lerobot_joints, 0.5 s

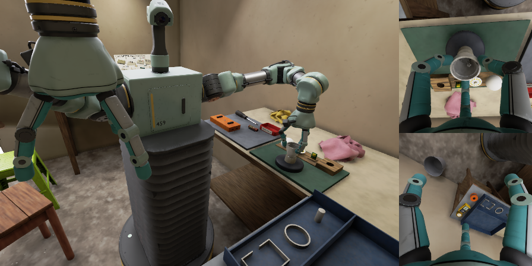R joints 129 45 -95 91 -119 146 82, 443 -276 334, 0 0 -100, 0 100 0, 142, tips 0 -82 147, 71 41 147, -71 41 147. L joints 127 75 -121 119 -115 109 -148, 376 402 105, 0 0 -100, -90 -43 0, 51, tips 0 33 147, 29 -17 146, -29 -17 146. Torso joints 255. Base. Camera 715 -288 489, -74 50 -46, 55 83 3
{"right_j1.pos": 129.4, "right_j2.pos": 45.2, "right_j3.pos": -95.0, "right_j4.pos": 91.1, "right_j5.pos": -119.1, "right_j6.pos": 145.8, "right_j7.pos": 82.0, "right_grip.pos": 100, "right_thumb_x.pos": 0.0, "right_thumb_y.pos": -81.8, "right_thumb_z.pos": 146.7, "right_index_x.pos": 70.7, "right_index_y.pos": 40.8, "right_index_z.pos": 146.7, "right_middle_x.pos": -70.7, "right_middle_y.pos": 40.8, "right_middle_z.pos": 146.7, "left_j1.pos": 126.9, "left_j2.pos": 75.2, "left_j3.pos": -121.2, "left_j4.pos": 118.9, "left_j5.pos": -115.0, "left_j6.pos": 109.1, "left_j7.pos": -148.4, "left_grip.pos": 36, "left_thumb_x.pos": 0.0, "left_thumb_y.pos": 33.0, "left_thumb_z.pos": 146.5, "left_index_x.pos": 28.7, "left_index_y.pos": -16.7, "left_index_z.pos": 146.1, "left_middle_x.pos": -29.3, "left_middle_y.pos": -17.1, "left_middle_z.pos": 146.3, "t1.pos": 255.0, "forward.pos": 0.0, "left.pos": 0.0, "turn_left.pos": 0.0}

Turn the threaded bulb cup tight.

{"right_j1.pos": 129.4, "right_j2.pos": 45.1, "right_j3.pos": -95.0, "right_j4.pos": 91.1, "right_j5.pos": -119.1, "right_j6.pos": 145.8, "right_j7.pos": 82.0, "right_grip.pos": 100, "right_thumb_x.pos": 0.0, "right_thumb_y.pos": -81.8, "right_thumb_z.pos": 146.7, "right_index_x.pos": 70.7, "right_index_y.pos": 40.8, "right_index_z.pos": 146.7, "right_middle_x.pos": -70.7, "right_middle_y.pos": 40.8, "right_middle_z.pos": 146.7, "left_j1.pos": 127.1, "left_j2.pos": 75.1, "left_j3.pos": -121.4, "left_j4.pos": 118.8, "left_j5.pos": -114.9, "left_j6.pos": 109.0, "left_j7.pos": -155.2, "left_grip.pos": 44, "left_thumb_x.pos": 0.0, "left_thumb_y.pos": 40.3, "left_thumb_z.pos": 146.7, "left_index_x.pos": 34.8, "left_index_y.pos": -20.6, "left_index_z.pos": 146.5, "left_middle_x.pos": -34.6, "left_middle_y.pos": -20.6, "left_middle_z.pos": 146.6, "t1.pos": 255.0, "forward.pos": 0.1, "left.pos": 0.0, "turn_left.pos": 0.0}
